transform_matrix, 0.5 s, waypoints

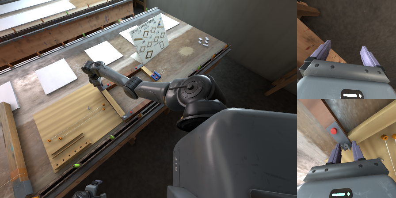R 601 -536 844, 0 0 -100, -39 92 0, 36. L 463 128 693, 0 0 -100, 0 100 0, 94. Base. Head -83 60. Camera 168 -66 1564, 6 -49 -87, -99 -12 0
right matrix: -0.921 -0.390 0.000 0.601 -0.390 0.921 0.000 -0.536 0.000 0.000 -1.000 0.844; gripper: 0.036
left matrix: -1.000 0.000 0.000 0.463 0.000 1.000 0.000 0.128 0.000 0.000 -1.000 0.693; gripper: 0.094
base: 0.000 0.000 0.000
head: -1.451 1.052

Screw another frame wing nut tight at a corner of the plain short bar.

right matrix: -0.411 -0.912 0.000 0.600 -0.912 0.411 -0.002 -0.536 0.001 0.000 -1.000 0.844; gripper: 0.000
